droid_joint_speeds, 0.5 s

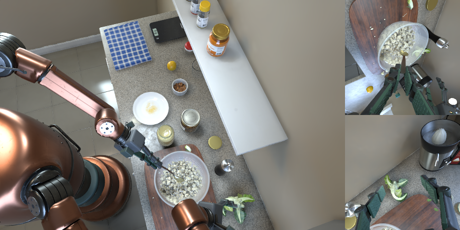R joints -48 66 75 107 -124 93 46, 221 -809 284, 21 -61 -77, -94 -33 0, 92. L joints 136 0 -108 89 16 7 55, 274 -469 261, -8 -70 -71, 41 -67 62, 12. Torso joints 484. Camera 177 -589 1156, 32 17 -93, 47 -88 1

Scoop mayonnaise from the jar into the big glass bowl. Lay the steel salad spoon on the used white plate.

[0.00, 0.00, 0.00, 0.00, 0.00, 0.00, 0.00, 0.33, 0.00, 0.00, 0.00, 0.00, 0.00, 0.00, 0.00, 1.00, 0.000]
